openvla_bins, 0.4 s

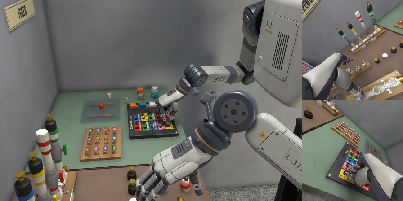R 67 81 1138, -1 89 45, -100 1 -4, 0, tips 14 40 124, 17 52 125, 7 43 68, -10 40 61, -22 40 55. L 40 189 564, 0 89 45, 99 -5 10, 96, tips 15 12 123, 21 -106 124, 4 -106 125, -13 -107 122, -28 -104 102. Base. Camera 629, 0 -89 -46

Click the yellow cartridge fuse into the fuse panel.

121 108 114 128 126 131 0 127 120 130 127 136 130 128 128 128 128 127 129 128 128 128 128 128 128 128 128 128 255 128 128 128 128 128 128 128 128 128 128 128 128 128 128 128 128 128 128
